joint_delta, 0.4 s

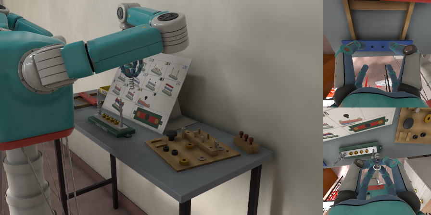R joints 97 47 -65 110 -74 96 50, 386 -108 234, 0 0 -100, -82 -58 0, 13, tips 0 -13 123, 13 0 123, 0 14 123, -14 0 123. L joints 99 100 -112 134 -89 65 1, 312 389 86, 0 0 -100, 66 -75 0, 70, tips 0 42 123, 42 0 123, 0 -42 123, -41 0 123. Torso joints 396. Base. Camera -266 -1102 506, 59 74 -32, 78 -62 -1

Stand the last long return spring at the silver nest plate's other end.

R509458505546502490500487t500509496i486501493m500486493r514501493 L500500500500500500500501t500501500i500500500m500501500r500500500
